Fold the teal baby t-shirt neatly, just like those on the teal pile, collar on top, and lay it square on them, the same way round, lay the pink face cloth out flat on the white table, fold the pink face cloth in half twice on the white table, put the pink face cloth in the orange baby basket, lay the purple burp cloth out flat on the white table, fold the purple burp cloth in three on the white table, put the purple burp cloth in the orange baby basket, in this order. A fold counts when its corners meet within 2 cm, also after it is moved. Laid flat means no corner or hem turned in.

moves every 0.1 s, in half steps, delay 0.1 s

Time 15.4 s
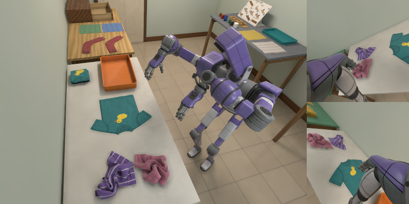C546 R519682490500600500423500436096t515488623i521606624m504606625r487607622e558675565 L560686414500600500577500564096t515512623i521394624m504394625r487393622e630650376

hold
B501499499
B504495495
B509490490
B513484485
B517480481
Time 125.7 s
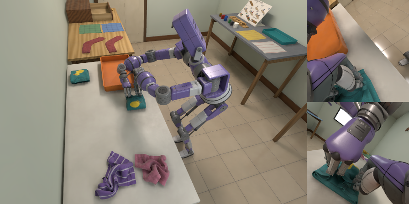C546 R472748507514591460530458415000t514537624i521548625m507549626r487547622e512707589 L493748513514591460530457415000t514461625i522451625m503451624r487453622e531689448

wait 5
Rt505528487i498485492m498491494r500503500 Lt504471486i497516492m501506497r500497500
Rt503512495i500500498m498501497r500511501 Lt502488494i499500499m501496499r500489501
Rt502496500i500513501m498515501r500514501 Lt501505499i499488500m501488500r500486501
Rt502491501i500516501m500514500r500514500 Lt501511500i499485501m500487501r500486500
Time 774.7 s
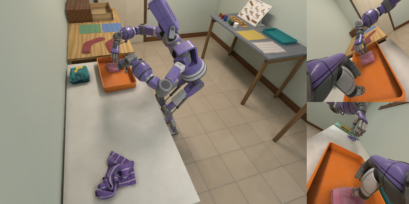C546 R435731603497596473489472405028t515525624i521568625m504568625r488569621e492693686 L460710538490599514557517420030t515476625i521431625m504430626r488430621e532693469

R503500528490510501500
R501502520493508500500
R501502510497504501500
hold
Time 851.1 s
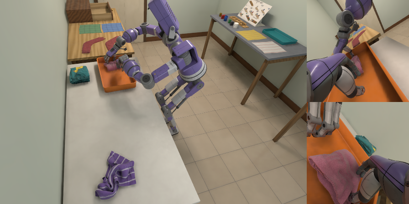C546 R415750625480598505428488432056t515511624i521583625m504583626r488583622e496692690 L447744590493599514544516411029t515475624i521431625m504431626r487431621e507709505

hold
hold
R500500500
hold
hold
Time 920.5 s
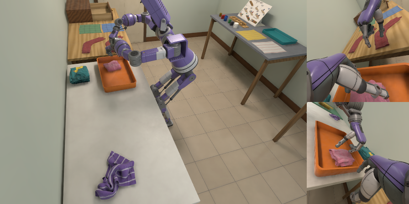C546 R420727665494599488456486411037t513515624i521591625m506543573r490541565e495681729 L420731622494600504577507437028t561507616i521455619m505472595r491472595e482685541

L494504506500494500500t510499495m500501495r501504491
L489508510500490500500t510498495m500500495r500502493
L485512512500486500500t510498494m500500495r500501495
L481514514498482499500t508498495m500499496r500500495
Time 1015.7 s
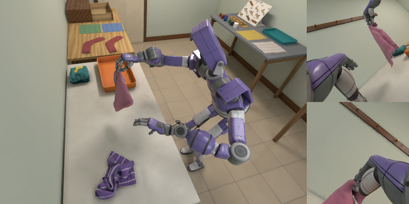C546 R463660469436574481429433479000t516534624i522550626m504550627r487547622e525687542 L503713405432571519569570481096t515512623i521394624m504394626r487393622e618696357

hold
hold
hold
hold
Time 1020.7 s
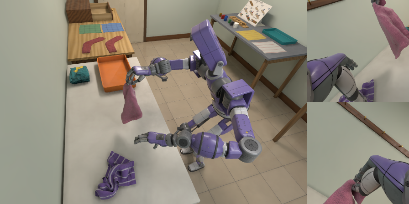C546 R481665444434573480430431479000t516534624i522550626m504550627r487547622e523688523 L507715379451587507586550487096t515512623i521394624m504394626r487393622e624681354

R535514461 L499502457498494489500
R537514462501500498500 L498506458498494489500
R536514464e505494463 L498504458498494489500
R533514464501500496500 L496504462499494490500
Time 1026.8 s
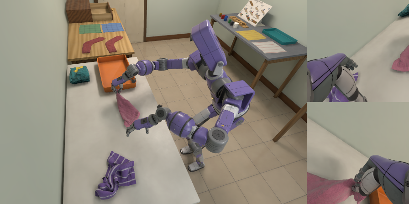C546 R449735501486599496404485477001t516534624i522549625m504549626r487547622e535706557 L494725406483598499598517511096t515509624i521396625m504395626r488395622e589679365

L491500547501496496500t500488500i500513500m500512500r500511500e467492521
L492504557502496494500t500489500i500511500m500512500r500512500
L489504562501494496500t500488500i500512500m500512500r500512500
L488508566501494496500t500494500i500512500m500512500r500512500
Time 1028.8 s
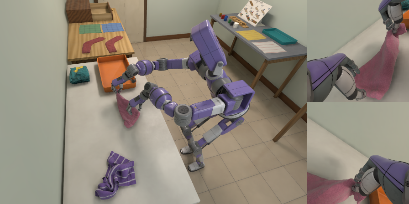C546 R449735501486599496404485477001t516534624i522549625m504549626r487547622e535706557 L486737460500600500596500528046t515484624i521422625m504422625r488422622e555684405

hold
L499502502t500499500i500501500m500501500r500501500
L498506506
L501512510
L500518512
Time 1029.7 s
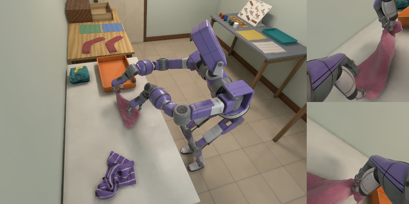C546 R449735501486599496404485477001t516534624i522549625m504549626r487547622e535706557 L486742463500600500596500528045t515483624i521423625m504423625r488422622e554687409

L500528507e499508509
L499524504
L501526503
L501522503
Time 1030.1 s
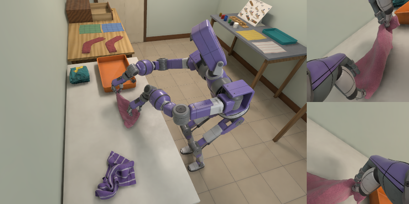C546 R449735501486599496404485477001t516534624i522549625m504549626r487547622e535706557 L486748465500600500596500528045t515483624i521423625m504423625r488422622e554689411

L502518501
L500512500
L500506500
hold
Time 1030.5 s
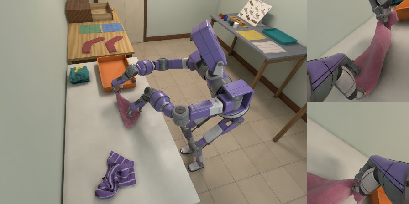C546 R449735501486599496404485477001t516534624i522549625m504549626r487547622e535706557 L486751465500600500596500528045t515483624i521423625m504423625r488422622e554691411

hold
hold
L500502500
L500504500
L500506500
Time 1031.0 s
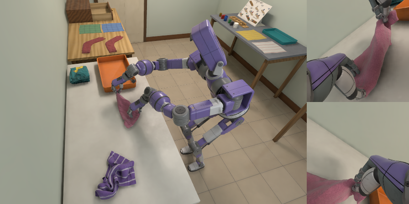C546 R449735501486599496404485477001t516534624i522549625m504549626r487547622e535706557 L486752465500600500596500528045t515483624i521423625m504423625r488422622e554692411

L500506500
L500506500
L500504500
L500504500
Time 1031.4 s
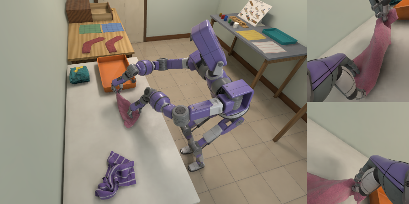C546 R449735501486599496404485477001t516534624i522549625m504549626r487547622e535706557 L486753465500600500596500528045t515483624i521423625m504423625r488422622e554692411

L500504500
L500504500
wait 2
Lt500496500i500505500m500505500r500505500
hold
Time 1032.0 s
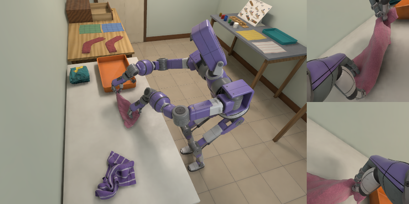C546 R449735501486599496404485477001t516534624i522549625m504549626r487547622e535706557 L486753465500600500596500528045t515483624i521423625m504423625r488422622e554693412

L500504500t500495500i500505500m500505500r500505500
Li500506500m500505500r500506500
Lt500496500i500506500m500505500r500506500
Lt500495500i500506500m500505500r500506500
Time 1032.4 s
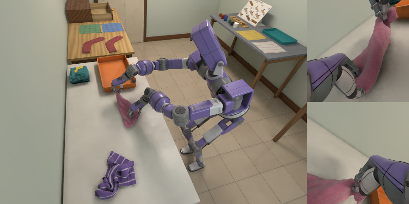C546 R449735501486599496404485477001t516534624i522549625m504549626r487547622e535706557 L486754465500600500596500528036t515480624i521429626m504429625r488429622e554693412

Lt500495500i500506500m500505500r500506500
Lt500494500i500506500m500505500r500506500
Lt500494500i500507500m500505500r500506500
Lt500493499i500507499m500505500r500506500
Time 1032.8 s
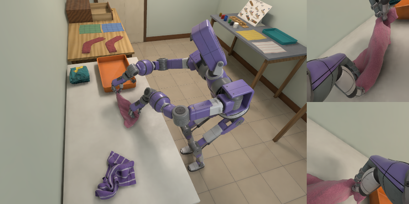C546 R449735501486599496404485477001t516534624i522549625m504549626r487547622e535706557 L486753465500600500596500528027t515477625i521436626m504435625r488436622e554693412

Lt500493499i500507499m500505500r500506500
Lt501493499i500507499m500505500r500506500
Lt501495500m500505500r500506500
L501504498t501495500i500505500m500505500r500506500
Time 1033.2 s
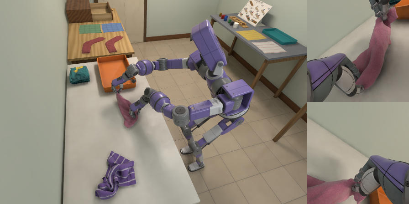C546 R449735501486599496404485477001t516534624i522549625m504549626r487547622e535706557 L486754465500600500596500528014t514471624i521443625m504441625r488444622e554693412

Lt500495500i500505500m500505500r500506499
Lt500494500i500506500m500505500r500506499
L498506499t500493500i500507499m500505500
Lt500492499i499507498m500506499
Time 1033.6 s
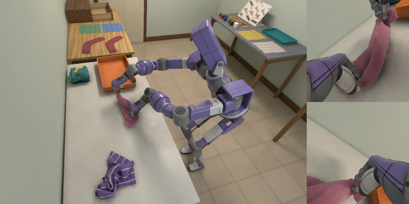C546 R449735501486599496404485477001t516534624i522549625m504549626r487547622e535706557 L486753465500600500596500528006t515468625i522447626m504447626r487451622e554693411

Lt501494499i499504499m500501500
L501504498t502480494i498510496m501505497
Lt504468487i498517492m501509495
Lt505461482i498522489m501511494
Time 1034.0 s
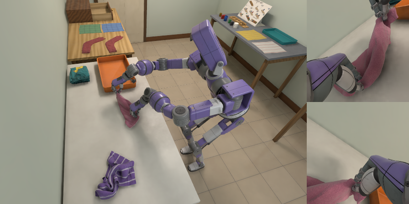C546 R449735501486599496404485477001t516534624i522549625m504549626r487547622e535706557 L486753465500600500596500528003t514468626i521449626m504449626r487453621e554693412

hold
hold
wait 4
R500498500 L498496499
R501494498 L498486499
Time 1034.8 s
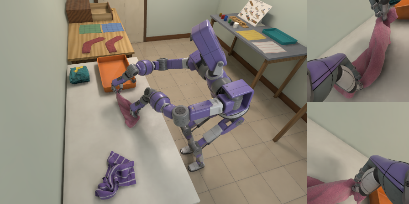C546 R449735501486599496404485477001t516534624i522549625m504549626r487547622e535706557 L486753465500600500596500528001t514466625i521450626m504449626r487453621e554693411

R501488498 L498476496499500502500
R503486499500498500500 L498468496498500503500
R506482499 L499462494499500504500m501512493
R507480500 L497458493498500506500
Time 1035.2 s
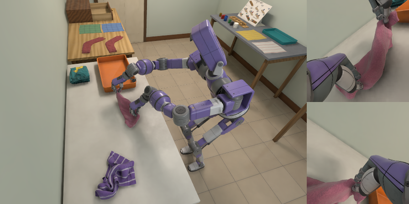C546 R449733501486599496404485477001t516534624i522549625m504549626r487547622e535705557 L486748465499600499596502528001t514466625i521450626m504448626r487453621e554691411

R508478498501498503500 L495454490498500506500
R510480499 L495456492498500506500e498472492
R510482499501498503500 L495456492498500506500
R510480499 L495458490497500508500
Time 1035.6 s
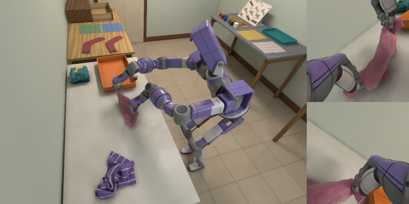C546 R451728501484599496404484476001t516534624i522549625m504549626r487547622e535704558 L485739463494600498596506528001t515465625i521450626m506448626r487453621e554686408

R512480500499498502500 L494458487497500508500
R513480502498498503500 L494458487497500508500
R515482503 L493458486497500508500
R516480501498498503500 L491460485496500509500
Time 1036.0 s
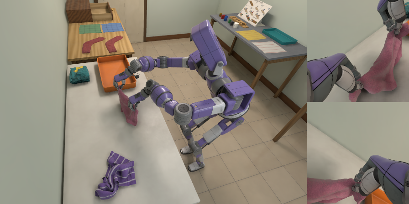C546 R453724501482598495405481474001t516534624i522549625m504549626r487547622e536703560 L483730460489599497595512528001t515465625i521450626m506448626r487453621e555682406

R518478502499498504500 L492460483496500509500
R519480503499498504500 L492460483496500509500e505476484
R518482502499498504500e509490520 L492466483496500509500e506478487
R517486504498498503500 L492470483496500509500e506482487
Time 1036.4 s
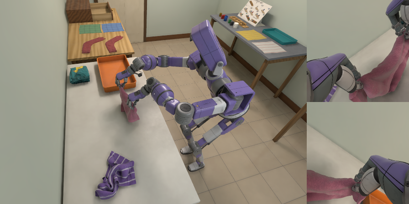C546 R457720501479598494406478473000t516534624i522549625m504549626r487547622e537702563 L481722457482598494594519528001t515465625i521450626m506447626r487453621e555678403

R512488503498498503500 L493478488498500506500
R509494501499498502500 L495486492499500504500
hold
hold
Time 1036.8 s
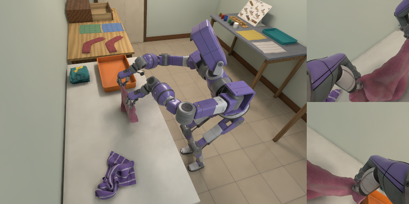C546 R459718501477597493407476472000t516534624i522549625m504549626r487547622e539701567 L480718454477597493593524528001t515465625i521450626m506447627r487453621e556675401

hold
hold
hold
hold
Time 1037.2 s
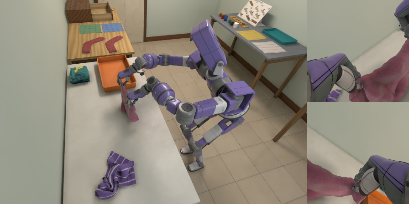C546 R459718501477597493407476472000t516534624i522549625m504549626r487547622e539701567 L480718454477597493593524528001t515465625i521450626m506447627r487453621e556675401

hold
hold
hold
hold
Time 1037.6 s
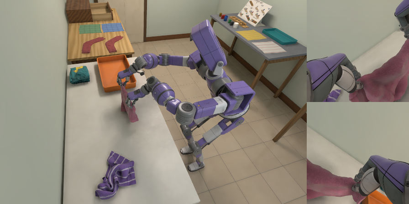C546 R459718501477597493407476472000t516534624i522549625m504549626r487547622e539701567 L480718454477597493593524528001t515465625i521450626m506447627r487453621e556675401

hold
hold
hold
R501494498499500502500 L499494494499500502500
R502488494499500504500 L498488489499500504500
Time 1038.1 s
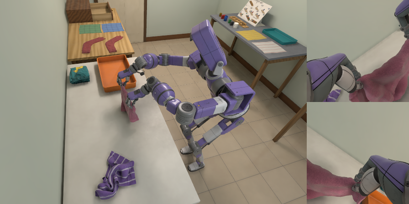C546 R459718501477597493407476472000t516534624i522549625m504549626r487547622e539701567 L480718454477597493593524528001t515465625i521450626m506447627r487453621e556675401

R502480489498500506500 L496480483498500506500
R500474486498500506500 L493474478497500508500
R498470484497500508500 L490468475498500511500
R498466482498500511500 L490466472498500511500
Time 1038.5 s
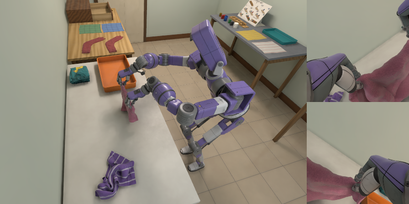C546 R459714499474596492408472473000t516534624i522549625m504549626r487547622e538701566 L479714451473596492592528527001t515465625i521450626m506447627r487453621e557674399

R498464482497500512500 L490462472498500511500
R496462481495500511500 L488462471496500509500e513478480
R493462481496500509500 L487462472496500509500
R493462481498500511500 L487464472498500511500
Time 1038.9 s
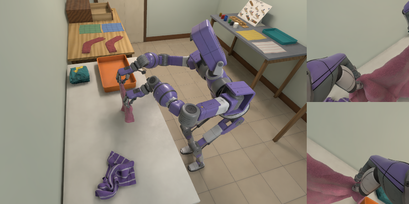C546 R458706495466594490410465473000t516534624i522549625m504549626r487547622e537700564 L476706445466594490590535527001t515465625i521449626m506447627r487453621e560671395

R492464483498500511500 L485462471497500512500
R490462482496500509500 L484462473497500512500
R489462483496500509500 L485464476496500509500
R487462484498500511500 L485464476496500509500
